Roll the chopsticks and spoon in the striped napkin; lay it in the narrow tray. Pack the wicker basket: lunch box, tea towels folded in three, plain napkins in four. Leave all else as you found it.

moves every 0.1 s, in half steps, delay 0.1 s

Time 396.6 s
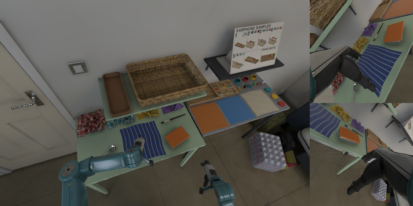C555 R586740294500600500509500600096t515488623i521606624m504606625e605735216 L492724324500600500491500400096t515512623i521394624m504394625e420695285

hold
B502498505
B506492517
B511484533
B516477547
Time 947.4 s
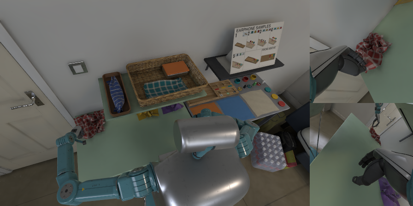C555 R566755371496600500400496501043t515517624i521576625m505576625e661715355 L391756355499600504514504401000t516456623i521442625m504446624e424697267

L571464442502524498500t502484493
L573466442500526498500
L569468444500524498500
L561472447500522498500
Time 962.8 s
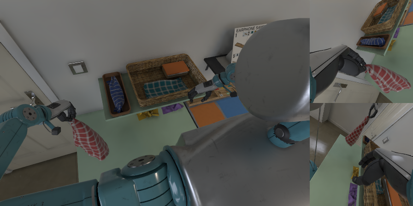C555 R566663371497600500400497501044t515517624i521576625m505576625e658623347 L419650332501600505482505402000t516456623i521442625m504446624e428583240

hold
hold
hold
hold
R502494502496504500500 L510484500502506502500
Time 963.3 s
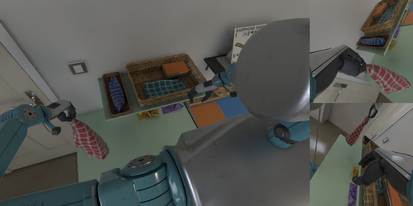C555 R566663371497600500400497501044t515517624i521576625m505576625e658623347 L419650332501600505482505402000t516456623i521442625m504446624e428583240

R506488506492506500500 L520468498502512506500
R510482510490510502500 L528452497504518508500
R512480510488512502500 L534444497504522508500
R514478510486512502500 L538434495506524508500
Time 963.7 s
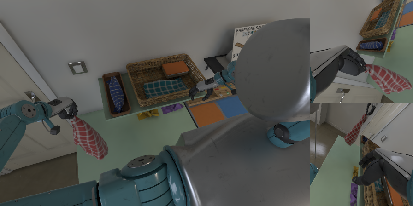C555 R568660373495600495400496507044t515517624i521576625m505576625e659622347 L423643332497600508472507404000t516456623i521442625m504446624e429580238

R516474512484514502500 L542428493506526508500
R516472514482516502500 L546424495508528510500
R516470514480516504500 L550422495508530510500
R518468516480516506500 L550418495510532510500
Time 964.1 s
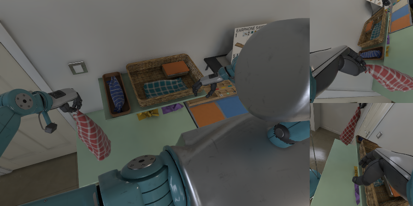C555 R571654375492598483402495518044t515517624i521576625m505576625e661619347 L432627330492599514453509412000t516456623i521442625m504446624e431573234

R518468516480518506500 L552418497510532510500
R518468514480518506500 L552422499510532510500
R520468514480518506500 L552426499512532510500
R518470514478518509500 L550432501512532510500
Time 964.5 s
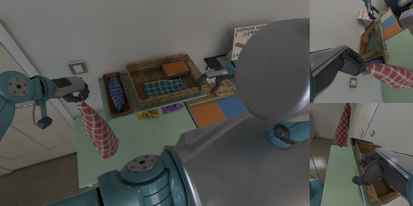C555 R575647377484594470405494531044t515517624i521576625m505576625e664616347 L443610330489596524433511426000t516456623i521442625m504446624e432571232

R518472514478516509500 L550436503512530510500
R516474512480516510500 L550442507512528508500
R514476510482516510500 L548446507512528508500
R512478508482516510500 L550448509514528510500
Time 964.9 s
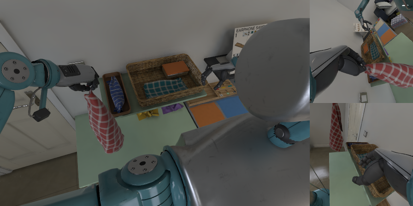C555 R578641379474587459410493544044t515517624i521576625m505576625e667614345 L454596331489593536418512444000t516456623i521442625m504446624e430575235

R512482506482514510500 L554448509516528512500
R510484504484514510500 L556448511518528512500e484556584
R508486504484512510500 L556448511520528512500e490542588
R508486504484512510500 L556450511520528510500
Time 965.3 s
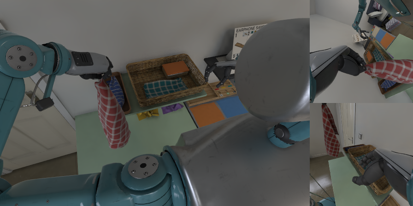C555 R580636380462579452416493554044t515517624i521576625m505576625e670612343 L465585334490586549407510463000t516456623i521442625m504446624e427586249

R510486502484512512500 L558454511520530508500
R508486502484514512500 L558456513520530508500
R508486502482514514500 L556460513520530506500
R508486502482514514500 L554464515520530504500
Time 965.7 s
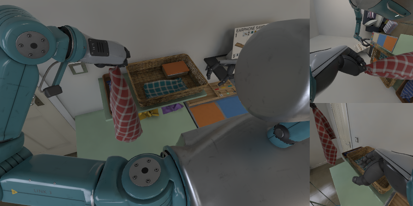C555 R581633380451570448422492562044t515517624i521576625m505576625e672612340 L478575336497577563401508486000t516456623i521442625m504446624e426590266

R508488502482514514500 L552470515518530502500
R508488500484512516500 L550476515516528502500
R508490500484512516500 L548482517514528500500
R508490500484512516500 L548486517512530498500
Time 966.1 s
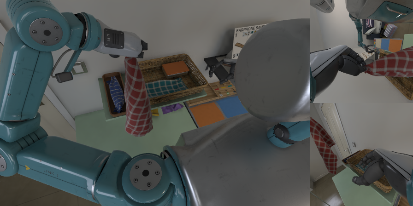C555 R583630381438556445430492571044t515517624i521576625m505576625e675611336 L490568340510569572401506508000t516456623i521442625m504446624e429590279

R506490500486512516500 L548488517510532498500
R506490500486512516500 L548490519510534498500
R506492500486512516500 L551492521510534496500
R506492500488512516500 L551492521508536496500
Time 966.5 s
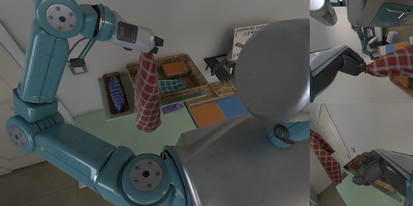C555 R584627381427543446437492578044t515517624i521576625m505576625e677611332 L501566344529563572405506532000t516456623i521442625m504446624e433592292

R504492498490510516500 L553494521508536496500
R504492498490510514500 L551494521508534496500
R504492498490510514500 L549494521506534496500
R504494498492508512500 L544494519506532496500
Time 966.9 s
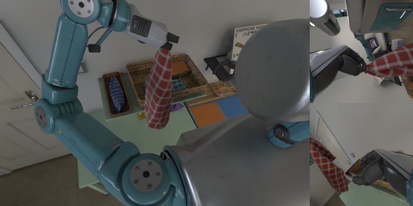C555 R584625381419530449445491583044t515517624i521576625m505576625e679613328 L513564348549558565417507556000t516456623i521442625m504446624e441594304

R504496500492506512500e496524482 L542494517506528496500
R504496500494506510500e494528482 L536496515504524496500
R502496500494506508500 L530496513502522496500
R500496498496504506500e494522486 L524498511502516498500
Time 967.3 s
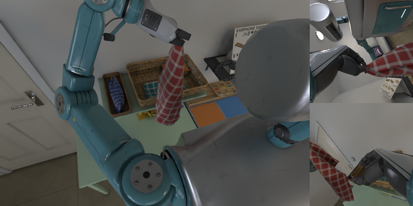C555 R585623381415521452450491586044t515517624i521576625m505576625e678617324 L522563351563554556431507572000t516456623i521442625m504446624e450594314

R502498498498502506500 L516498508502512498500
L508500504
R500498500
L500500500
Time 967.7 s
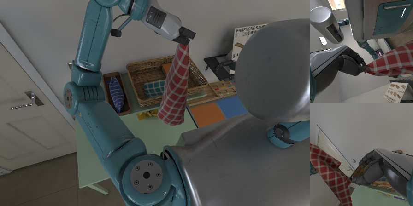C555 R585623380413517453451491587044t515517624i521576625m505576625e677621322 L525563352568553551436507577000t516456623i521442625m504446624e454594318

hold
hold
hold
hold
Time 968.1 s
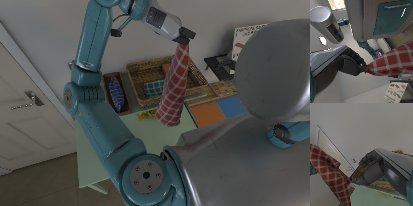C555 R585623380413517453451491587044t515517624i521576625m505576625e677620322 L525563352568553551436507577000t516456623i521442625m504446624e454594318

hold
hold
hold
hold
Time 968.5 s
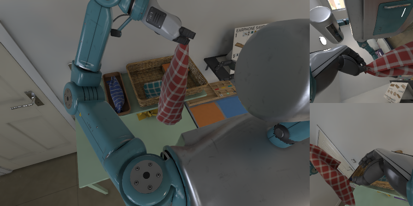C555 R585623380413517453451491587044t515517624i521576625m505576625e677620322 L525563352568553551436507577000t516456623i521442625m504446624e454594318

hold
hold
hold
hold
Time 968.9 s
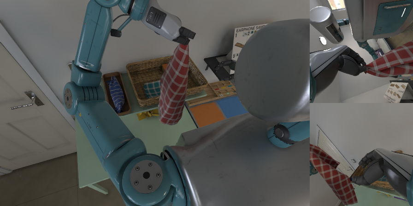C555 R585623380413517453451491587044t515517624i521576625m505576625e677620322 L525563352568553551436507577000t516456623i521442625m504446624e454594318

hold
hold
hold
hold
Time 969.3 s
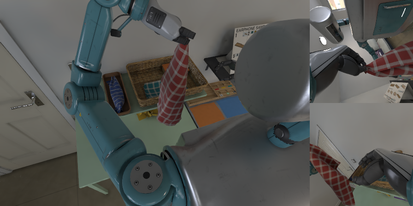C555 R585623380413517453451491587044t515517624i521576625m505576625e677620322 L525563352568553551436507577000t516456623i521442625m504446624e454594318

hold
hold
hold
hold
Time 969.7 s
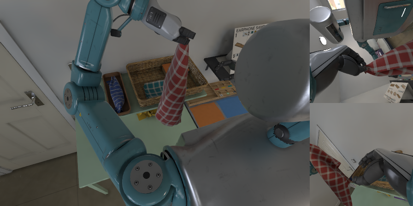C555 R585623380413517453451491587044t515517624i521576625m505576625e677620322 L525563352568553551436507577000t516456623i521442625m504446624e454594318

hold
hold
hold
hold
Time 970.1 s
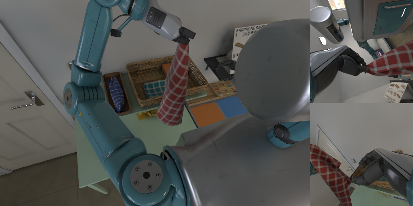C555 R585623380413517453451491587044t515517624i521576625m505576625e677620322 L525563352568553551436507577000t516456623i521442625m504446624e454594318

hold
hold
hold
hold
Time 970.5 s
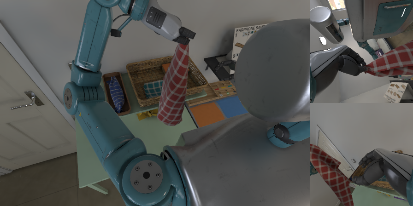C555 R585623380413517453451491587044t515517624i521576625m505576625e677620322 L525563352568553551436507577000t516456623i521442625m504446624e454594318

hold
hold
hold
hold
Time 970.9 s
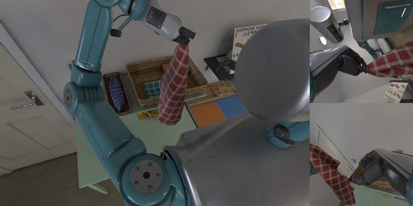C555 R585623380413517453451491587044t515517624i521576625m505576625e677620322 L525563352568553551436507577000t516456623i521442625m504446624e454594318

hold
hold
hold
hold
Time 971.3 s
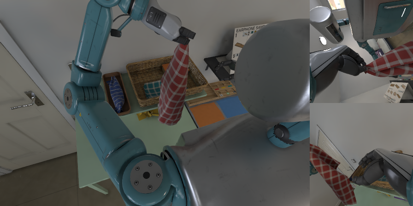C555 R585623380413517453451491587044t515517624i521576625m505576625e677620322 L525563352568553551436507577000t516456623i521442625m504446624e454594318

hold
hold
hold
hold
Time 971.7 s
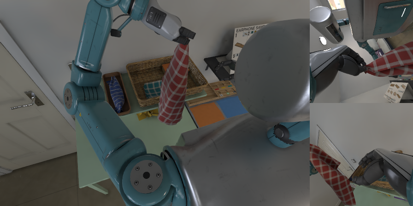C555 R585623380413517453451491587044t515517624i521576625m505576625e677620322 L525563352568553551436507577000t516456623i521442625m504446624e454594318

hold
hold
hold
hold
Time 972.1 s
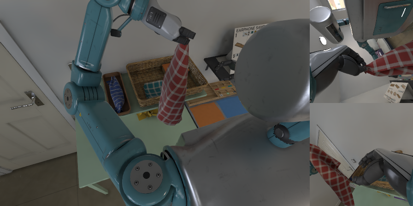C555 R585623380413517453451491587044t515517624i521576625m505576625e677620322 L525563352568553551436507577000t516456623i521442625m504446624e454594318

hold
hold
hold
hold
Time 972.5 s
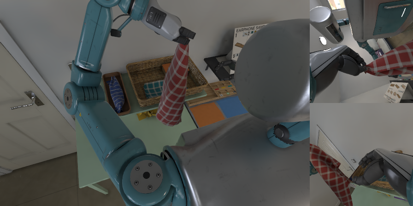C555 R585623380413517453451491587044t515517624i521576625m505576625e677620322 L525563352568553551436507577000t516456623i521442625m504446624e454594318

hold
hold
hold
hold
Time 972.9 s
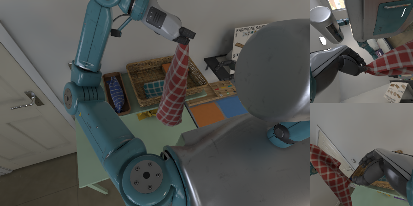C555 R585623380413517453451491587044t515517624i521576625m505576625e677620322 L525563352568553551436507577000t516456623i521442625m504446624e454594318

hold
hold
hold
hold
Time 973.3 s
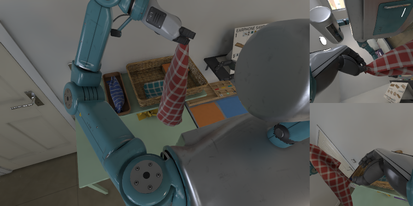C555 R585623380413517453451491587044t515517624i521576625m505576625e677620322 L525563352568553551436507577000t516456623i521442625m504446624e454594318

hold
hold
hold
hold
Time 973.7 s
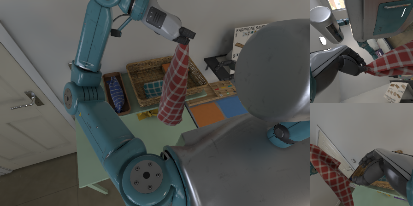C555 R585623380413517453451491587044t515517624i521576625m505576625e677620322 L525563352568553551436507577000t516456623i521442625m504446624e454594318

hold
hold
hold
hold
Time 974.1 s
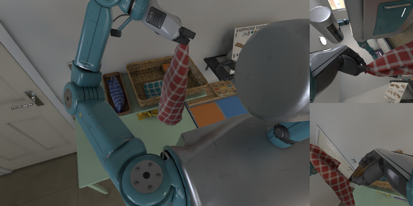C555 R585623380413517453451491587044t515517624i521576625m505576625e677620322 L525563352568553551436507577000t516456623i521442625m504446624e454594318

hold
hold
hold
hold
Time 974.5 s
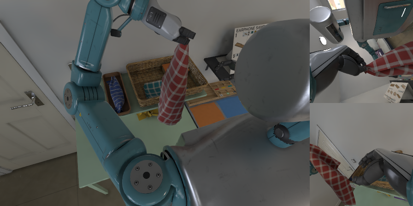C555 R585623380413517453451491587044t515517624i521576625m505576625e677620322 L525563352568553551436507577000t516456623i521442625m504446624e454594318

hold
hold
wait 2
R486500498498500500500
R472500495
